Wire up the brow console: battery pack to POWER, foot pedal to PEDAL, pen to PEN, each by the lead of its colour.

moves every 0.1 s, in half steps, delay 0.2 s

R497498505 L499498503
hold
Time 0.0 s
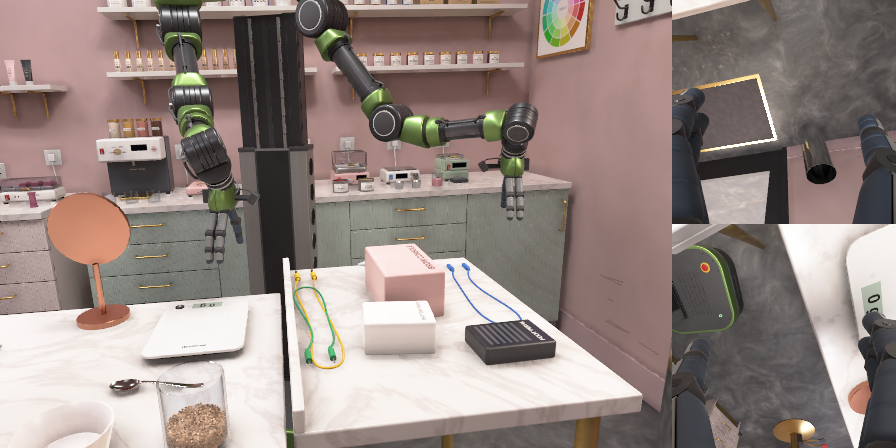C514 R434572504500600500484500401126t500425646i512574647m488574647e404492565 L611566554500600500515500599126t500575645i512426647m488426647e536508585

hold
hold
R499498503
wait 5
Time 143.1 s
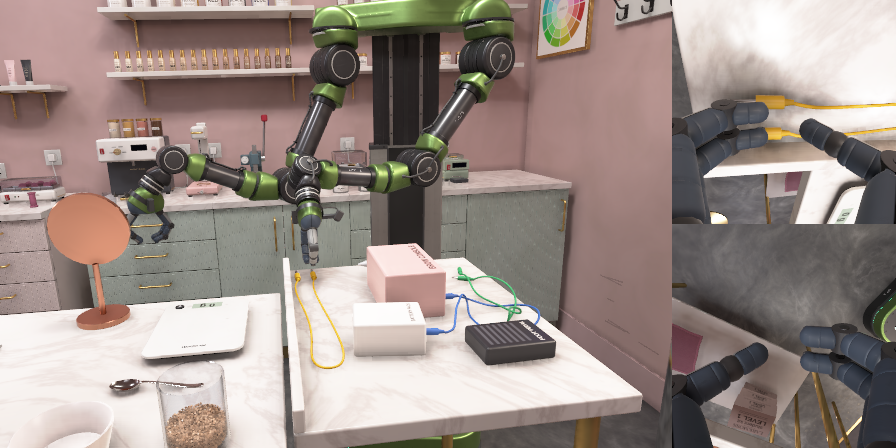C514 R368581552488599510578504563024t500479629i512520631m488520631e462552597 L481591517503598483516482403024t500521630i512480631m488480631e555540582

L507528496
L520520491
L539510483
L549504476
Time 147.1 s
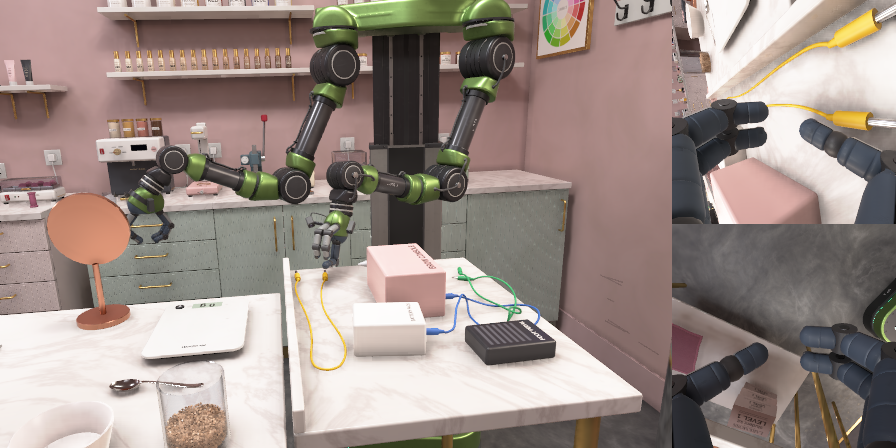C514 R368581552488599510578504563024t500479629i512520631m488520631e462552597 L488586511473560425506579561024t500521630i512480631m488480631e574552587

L504502505534426533500
L504502505535426531500
L504502505535426531500
L504502505536426528500
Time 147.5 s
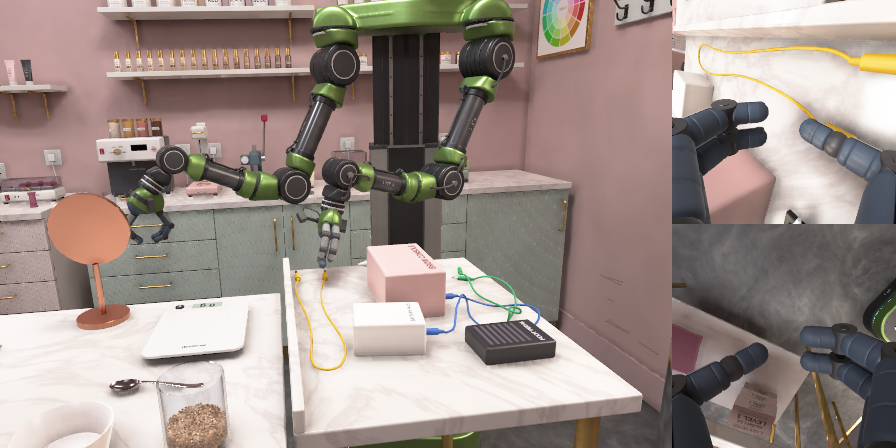C514 R368581552488599510578504563024t500479629i512520631m488520631e462552597 L488586511494571430461563568024t500521630i512480631m488480631e571550584

L503502503536426528500
L505502503538426528500
L506502505540426527500
L506500505540426527500
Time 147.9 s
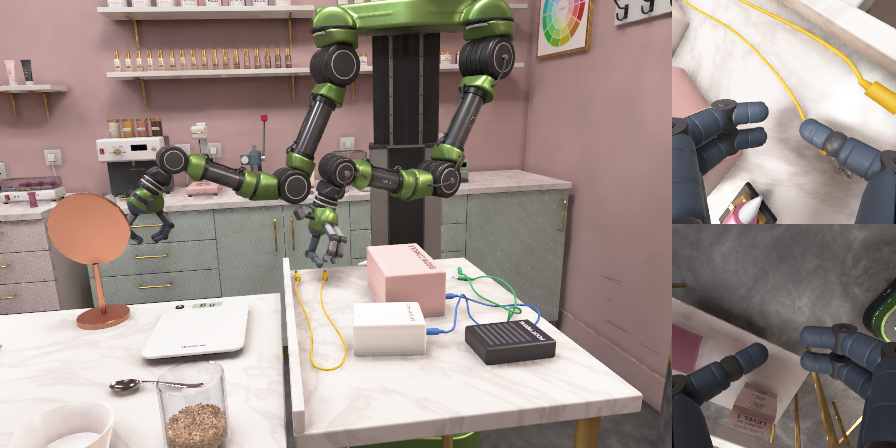C514 R368581552488599510578504563024t500479629i512520631m488520631e462552597 L489587512506582444431544558024t500521630i512480631m488480631e568548581

L506502505541426525500
L506502505541426525500
L508502504543428524500
L509502503543432522500
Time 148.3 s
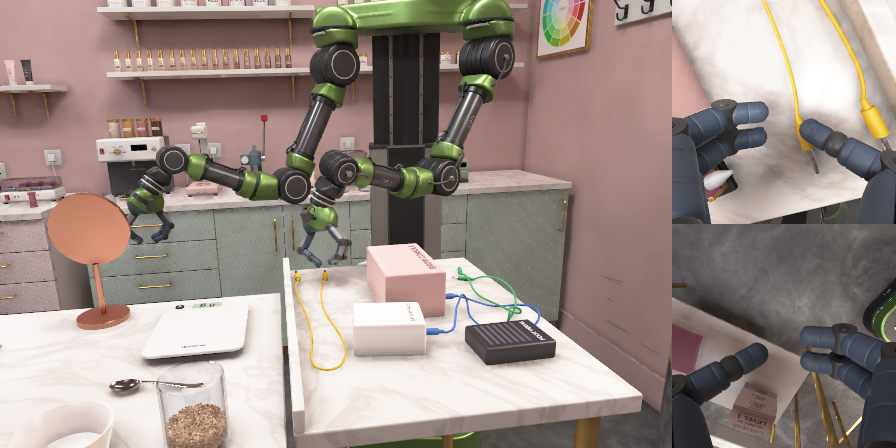C514 R368581552488599510578504563024t500479629i512520631m488520631e462552597 L489588512512594467408523532024t500521630i512480631m488480631e567546577

L508502504540436521500
L505500503533448517500
L505500503525460513500
L505500503516474510500
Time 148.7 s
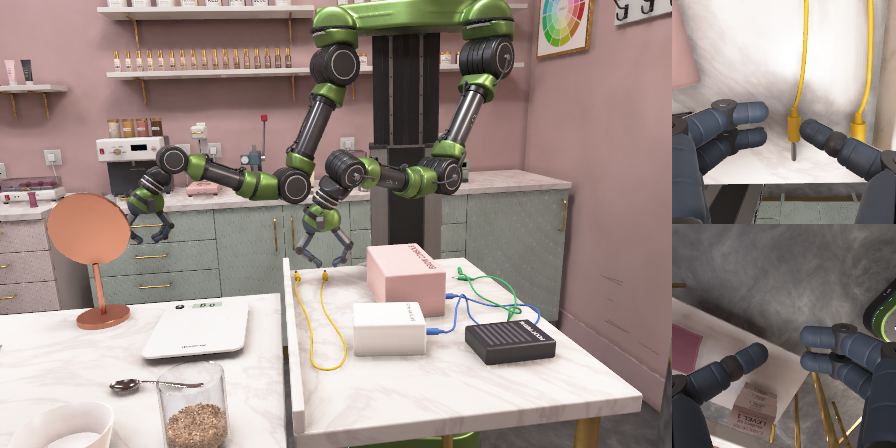C514 R368581552488599510578504563024t500479629i512520631m488520631e462552597 L490589513508599493400508501024t500521630i512480631m488480631e568545573

hold
hold
hold
hold
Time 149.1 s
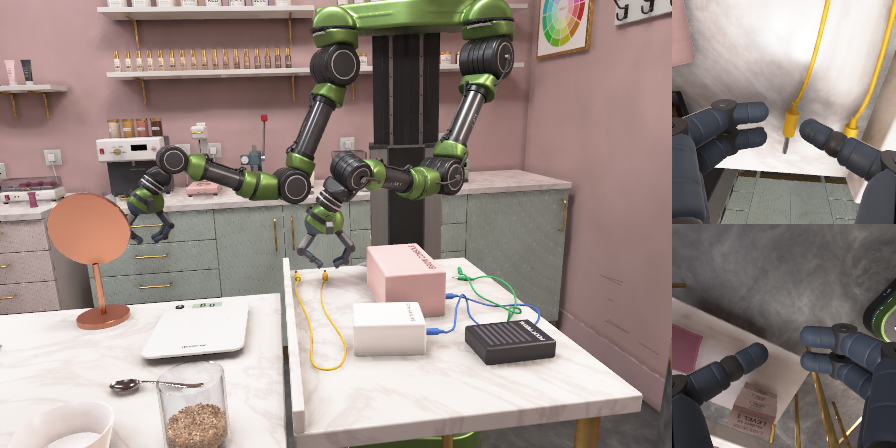C514 R368581552488599510578504563024t500479629i512520631m488520631e462552597 L491589514504600500401504490024t500521630i512480631m488480631e569545573

L495512510500512500500
L489526518499522498500
L487538519499524498500
L490540516499518498500
L495542510500512500500
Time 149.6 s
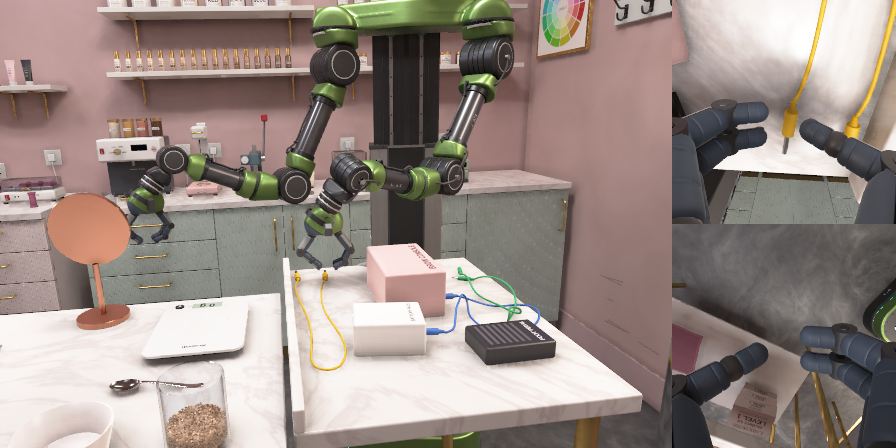C514 R368581552488599510578504563024t500479629i512520631m488520631e462552597 L489592515505600500400505496024t500521630i512480631m488480631e569545573

L500540506
L501528504
hold
hold
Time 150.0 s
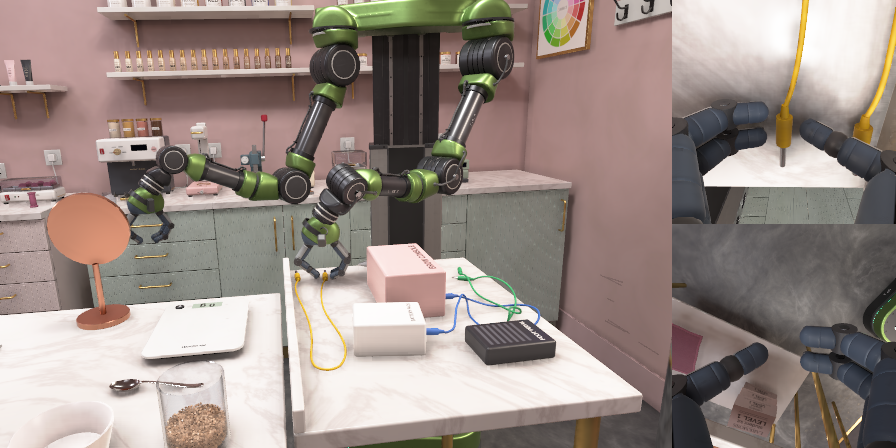C514 R368581552488599510578504563024t500479629i512520631m488520631e462552597 L488598516505600500400505503024t500521629i512480631m488480631e568545573

Lt500502501i500500499
L505506503
Lt500503502
Lt500498502i500504500m500505500
Lt500497502
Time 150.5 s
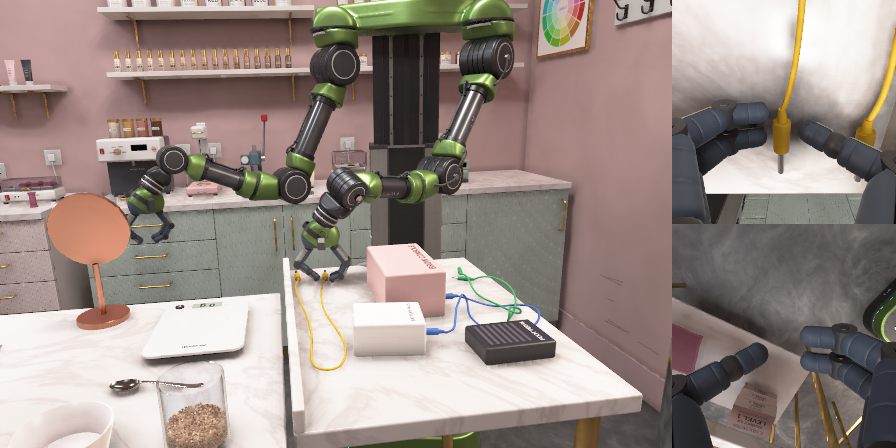C514 R368581552488599510578504563024t500479629i512520631m488520631e462552597 L488599516505600499400505503023t500520628i512480630m488480631e568545573

Li500505500m500506499
Lt500496501i500505500m500506500
Lt500496501i500505500m500505500
Lt500496501i500505500m500505500
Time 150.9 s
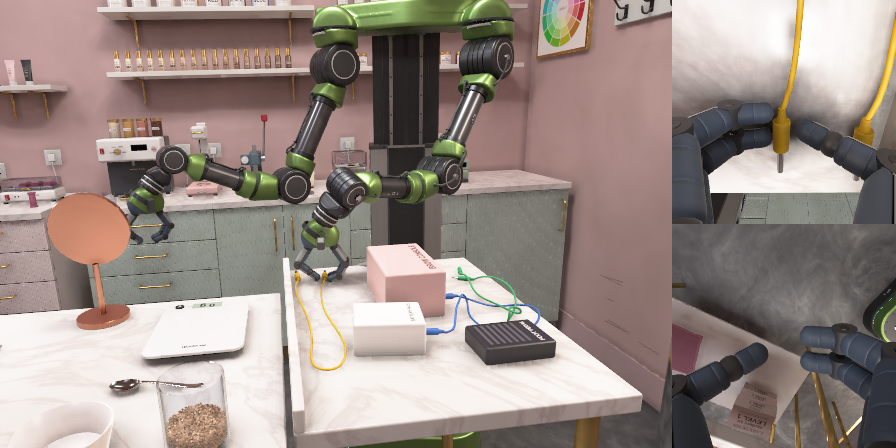C514 R368581552488599509578504563024t500479629i512520631m488520631e462552597 L488599516504600499400504503014t500516629i512485630m488486631e568545573

Lt500501501i500505500m500500499
Li500505500m500500499
Lt500499500i500501500m500502499
Lt500495498i500502498m500505498
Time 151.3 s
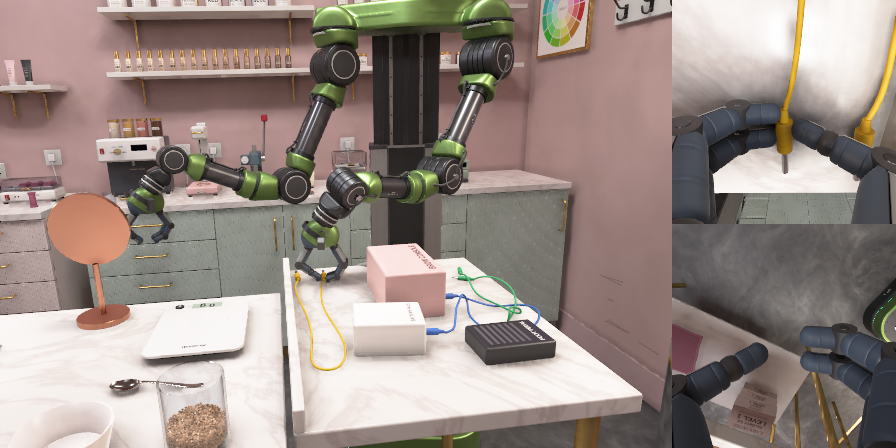C514 R368581552488599509578504563024t500479629i512520631m488520631e462552597 L488599516504600499400504503009t500515629i512490631m488487631e568545573

Lt500492496i500504497m500507497
Lt500492496i500505497m500507497
hold
hold
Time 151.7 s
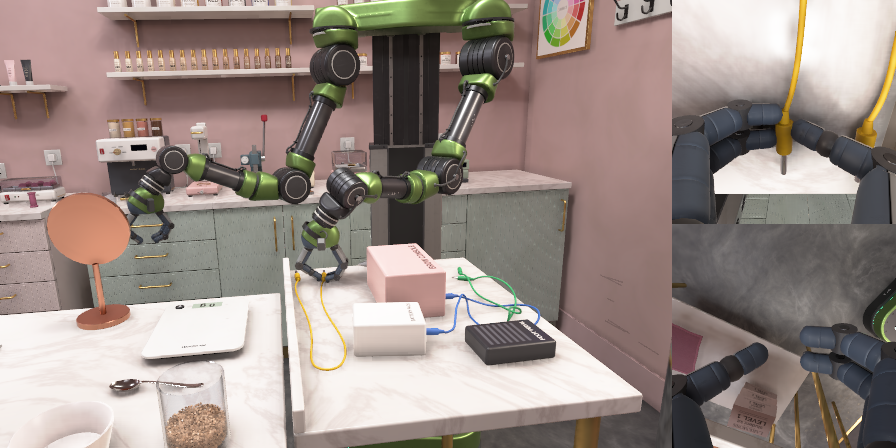C514 R368581552488599510578504563024t500479629i512520631m488520631e462552597 L488599516505600500400505503007t500513627i512490630m488489630e568545573

L505504503
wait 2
L505502503
L505498503
R506498500 L505490503
R511496496498500501500 L505484503
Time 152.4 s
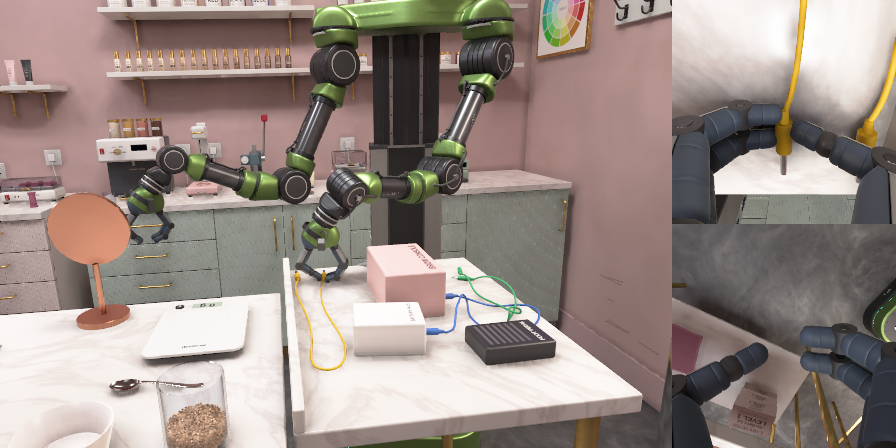C514 R368581552488599509578504563024t500479629i512520631m488520631e462552597 L488599516505600499400505503006t500513627i512490630m488489631e568545573

R515496495498498501500 L505476503498502501500
R517496495496498501500 L507472502494504500500
R523498493496496501500 L514462498484512503500
R530496488495494504500 L524452497472522503500
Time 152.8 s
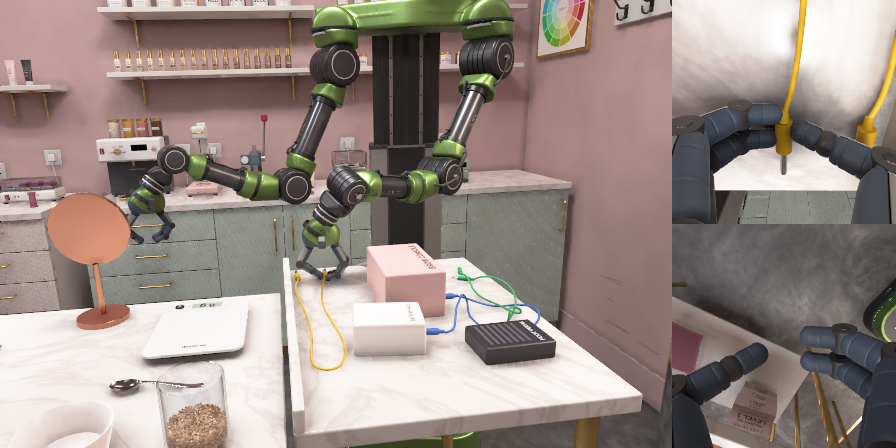C514 R370581551488599509578504563024t500479629i512520631m488520631e463552597 L489597516505600499400505503006t500513628i512490630m488488631e569545573

R541494483493492504500 L534442493459532503500
R550494478493492504500 L541434491450540501500
R559494473490490503500 L547428489448544500500
R566494469490488503500 L551424488444546497500
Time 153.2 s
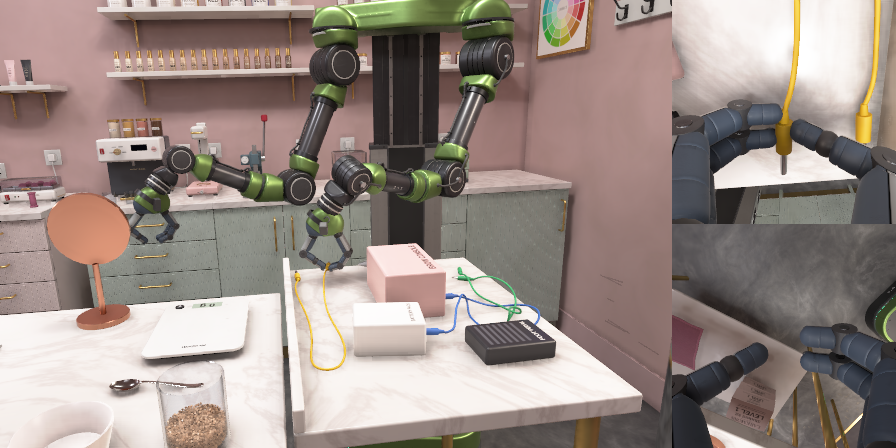C514 R374581549486599506575507565024t500479629i512520631m488520631e468554598 L492590515503599483401505515006t500513628i512490630m488488631e574549578

R571494465488486502500 L552424486443546493500
R574494464488484502500 L554422485444546489500
R576494463488484502500 L556422484443546487500
R577494465488484502500 L558420484445544484500
